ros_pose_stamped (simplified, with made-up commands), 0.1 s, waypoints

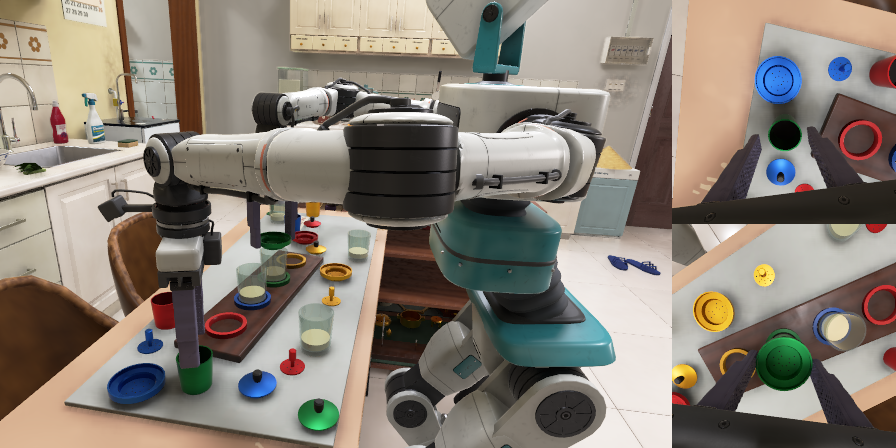R 467 -28 123, 0 0 -100, 71 71 0, 74. L 516 295 84, 0 0 -100, 26 -97 0, 65. Base. Camera 300 789 439, 4 -95 -32, -100 -6 4
right_pose: {position: {x: 0.4671, y: -0.0277, z: 0.1230}, orientation: {x: -0.383, y: -0.924, z: 0.000, w: 0.001}}
right_gripper: {position: 0.0742}
left_pose: {position: {x: 0.5165, y: 0.2949, z: 0.0840}, orientation: {x: 0.991, y: 0.131, z: 0.001, w: 0.001}}
left_gripper: {position: 0.0652}
base: {forward: 0.0000, left: 0.0000, turn_left: 0.000}

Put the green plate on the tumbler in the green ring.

right_pose: {position: {x: 0.4665, y: -0.0286, z: 0.1061}, orientation: {x: -0.378, y: -0.926, z: 0.000, w: -0.002}}
right_gripper: {position: 0.0694}
left_pose: {position: {x: 0.5167, y: 0.2932, z: 0.0601}, orientation: {x: 0.992, y: 0.129, z: 0.001, w: 0.001}}
base: {forward: -0.0001, left: 0.0001, turn_left: 0.001}
